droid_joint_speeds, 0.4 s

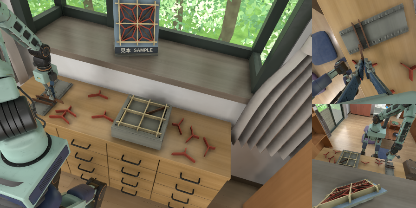R joints -49 45 -25 111 36 32 96, 430 220 110, -1 1 -100, 99 -13 -1, 5. Torso joints 285. Base. Camera -269 -451 934, 71 11 -69, 26 -96 12

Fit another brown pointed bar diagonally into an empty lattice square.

[0.40, -0.10, -0.11, 0.12, 0.02, 0.02, -0.20, 1.00, 0.000, 0.000, 0.000, 0.000]
